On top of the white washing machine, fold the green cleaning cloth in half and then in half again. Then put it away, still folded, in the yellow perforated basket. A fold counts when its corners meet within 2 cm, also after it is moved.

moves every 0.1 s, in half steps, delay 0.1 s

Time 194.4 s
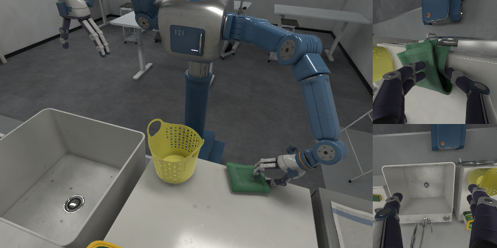C541 R421567412500600501595500469126t500425646i512574647m488574647e448494494 L575656356450585518580553471040t500531646i512474647m488474647e592559415

L527454510492484469500t500496499
L518452516494480475500
L514452517497478480500
L511460517499480484500t500499500
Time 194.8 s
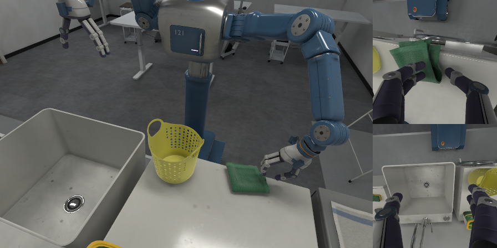C541 R421567413500600501595500469126t500425646i512574647m488574647e448494494 L580649356466594508591535478037t500528646i512474647m488474647e597544420

L508470514497486489500
hold
L507494510
hold
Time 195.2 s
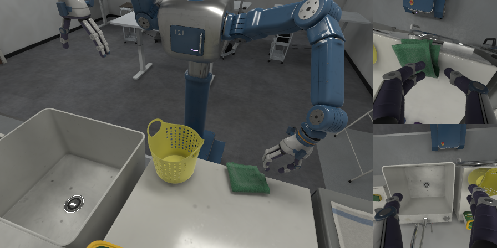C541 R421567413500600500595500469126t500425646i512574647m488574647e448494494 L581643357473596503595527486036t500527645i512474647m488474647e601537425

hold
L500490511497486497500t500512500i500488500m500488500
L493482516493472493500t500524500i500476500m500476500
L490478518490466493500t500524500i500476500m500476500
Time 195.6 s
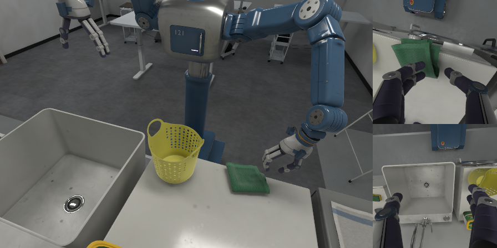C541 R421567412500600501595500469126t500425646i512574647m488574647e448494494 L580643357473596502596527489041t500530646i512472647m488472647e601536425

L490478518490464493500
L491484517490464493500
L489488517490464493500t500502500
L487492518492466494500
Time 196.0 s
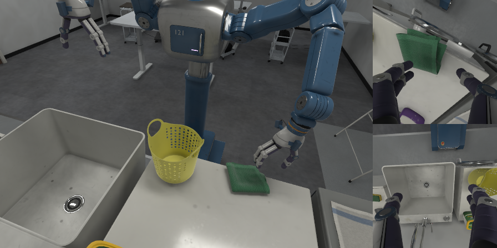C541 R421567413500600500595500469126t500425646i512574647m488574647e448494494 L577640359479597489597522511087t500553646i512449647m488449647e606531431

L486494520493466496500
L487494521493464496500
L486496523493464496500
L484498521494464497500
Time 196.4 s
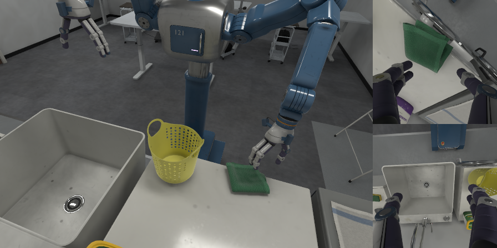C541 R421567412500600500595500469126t500425646i512574647m488574647e448494494 L573639360487597478592520533088t500553646i512448647m488448647e605527433

L483500520494464497500
L482500521494464497500
L482500521493464499500
L482500521493464499500
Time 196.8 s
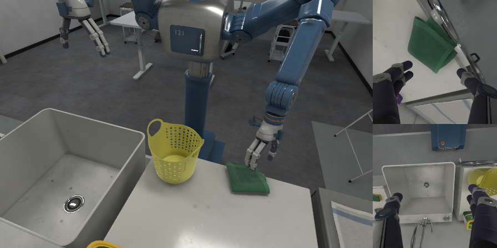C541 R421567412500600500595500469126t500425646i512574647m488574647e448494494 L568639361495596471582520554088t500553646i512448647m488448647e598523432

L482500521493462499500
L483502520493462499500
L483502517493464501500
L482504518494464506500
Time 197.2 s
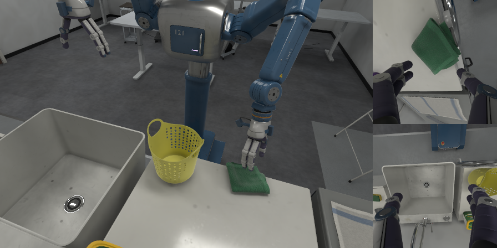C541 R421567413500600500595500469126t500425646i512574647m488574647e448494494 L563639362504594466566523572088t500553646i512448647m488448647e587519430

L483506517493466510500
L484508518493466510500
L484510518493466510500
L483512517493466510500
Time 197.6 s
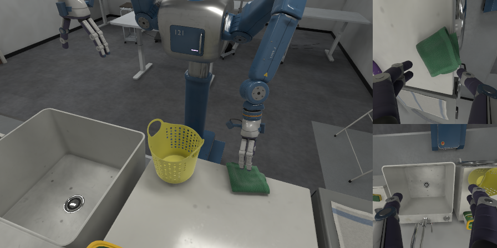C541 R421567413500600500595500469126t500425646i512574647m488574647e448494494 L558640364508593463545530584088t500553646i512448647m488448647e577517429

L482512516491466511500
L480512517493466513500
L479514521491468514500
L479516521490470516500
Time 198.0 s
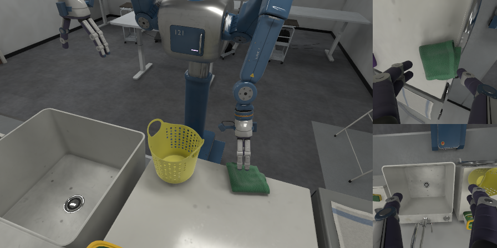C541 R421567412500600500595500469126t500425646i512574647m488574647e448494494 L553642365510591461520537591088t500553646i512448647m488448647e568516428

L476518521489470517500
L477518520490474518500
L482516518491480514500
L491510514494488508500
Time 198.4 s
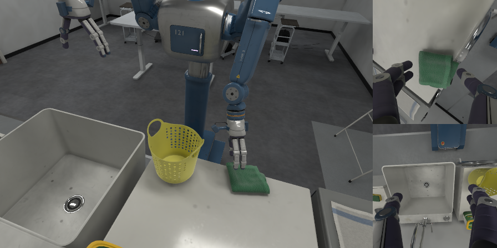C541 R421567413500600500595500469126t500425646i512574647m488574647e448494494 L548644367508590456498544590088t500553646i512448647m488448647e560517428

hold
hold
hold
L500512508497500500500
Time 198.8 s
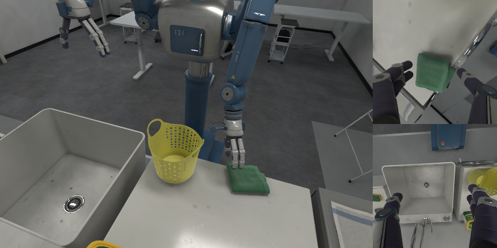C541 R421567413500600500595500469126t500425646i512574647m488574647e448494494 L546645368507589455491546588088t500553646i512448647m488448647e558518427

L494524506494500500500
L492532503492502500500
L493532499490502501500
L494528497490500501500
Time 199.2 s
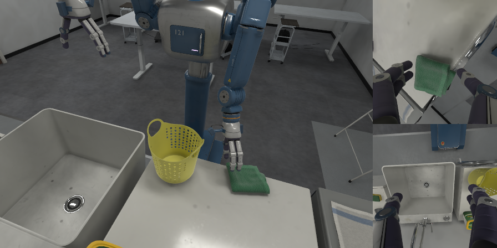C541 R421567413500600500595500469126t500425646i512574647m488574647e448494494 L545648368507588452491548587088t500553646i512448647m488448647e554521425

L496522496492500500500
L500512492494500500500
L504506490
L507504487
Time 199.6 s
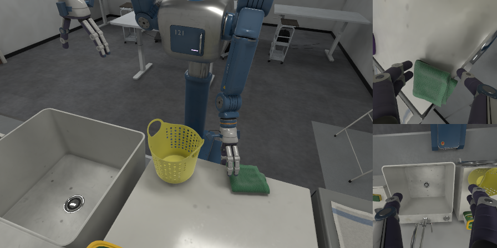C541 R421567413500600500595500469126t500425646i512574647m488574647e448494494 L543654365506585447492553584088t500553646i512448647m488448647e551526423

L510504484
L511504486
L511502489499500499500
L511498492
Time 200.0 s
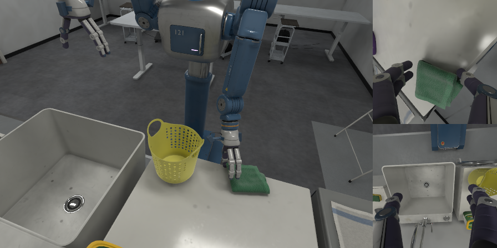C541 R421567413500600500595500469126t500425646i512574647m488574647e448494494 L544654362506585447491553584087t500553646i512448647m488448647e554527422

L510492496499498496500
L508486500
L507484501499498496500
L510486501
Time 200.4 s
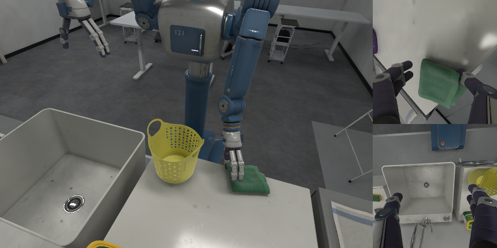C541 R421567412500600501595500469126t500425646i512574647m488574647e448494494 L545653360507585447492553584088t500553646i512448647m488448647e555526422

L511488500500498497500
hold
hold
hold
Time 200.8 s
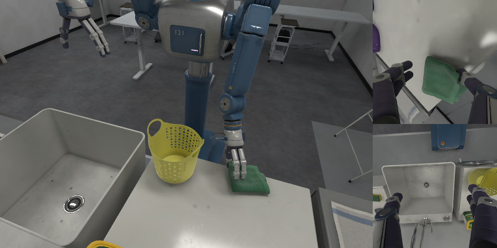C541 R421567413500600500595500469126t500425646i512574647m488574647e448494494 L547650359509584447492553584088t500553646i512448647m488448647e556525423

hold
L506506506500498497500
L508510506500496494500
L513510504500496494500
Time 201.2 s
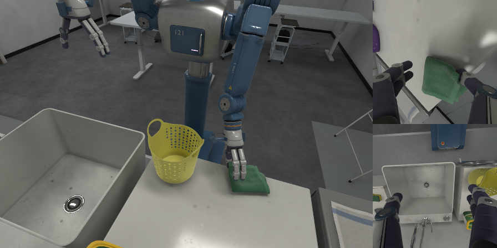C541 R421567413500600500595500469126t500425646i512574647m488574647e448494494 L547650359510584447492553584088t500553646i512448647m488448647e555525423

L516508504500496494500
L517506503500496494500
L517502503500496494500
L514500506
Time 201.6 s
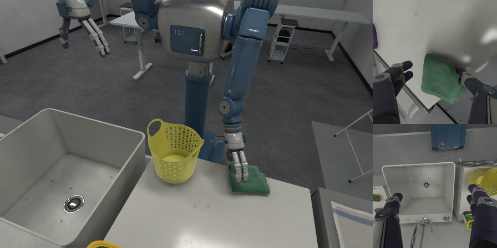C541 R421567412500600500595500469126t500425646i512574647m488574647e448494494 L549652358514584448492553584088t500553646i512448647m488448647e554527422

hold
hold
L504502507
L504500507
L506496511497498497500
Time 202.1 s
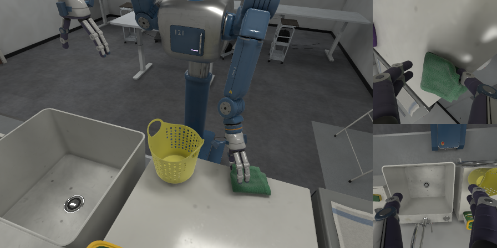C541 R421567413500600500595500469126t500425646i512574647m488574647e448494494 L550652358516584448492553584088t500553646i512448647m488448647e555527421

L508492514496498496500
L513494516497498494500
L516498516499498496500
L517500514499496496500
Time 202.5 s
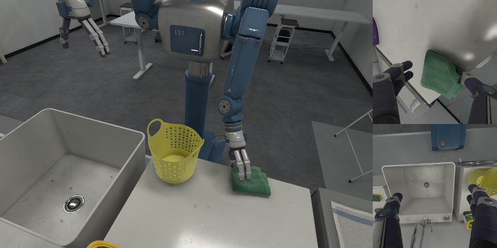C541 R421567413500600500595500469126t500425646i512574647m488574647e448494494 L551651359518583447492555583088t500553646i512448647m488448647e554526422

L520500511499496496500
L520500509497496494500
L520500506
L514500506499498496500
